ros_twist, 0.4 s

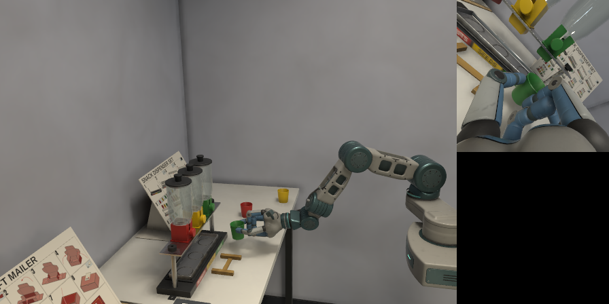R 765 -42 100, 98 6 -19, 7 -100 1, 47, tips 0 -32 158, -11 0 122, 0 34 160, 24 0 96. Base. Camera 365 1473 851, 27 -92 -28, -96 -27 -4

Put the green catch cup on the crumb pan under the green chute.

twist: {linear: {x: 0.101, y: 0.014, z: -0.006}, angular: {x: 0.00, y: -0.01, z: 0.03}}
gripper: {position: 0.033}
thumb: {thumb_x: 0.000, thumb_y: 0.000, thumb_z: 0.000}
index: {index_x: 0.000, index_y: 0.000, index_z: 0.000}
middle: {middle_x: 0.000, middle_y: 0.000, middle_z: 0.000}
ring: {ring_x: 0.000, ring_y: 0.000, ring_z: 0.000}
cmd_vel: {linear: {x: 0.000, y: 0.000}, angular: {z: 0.000}}
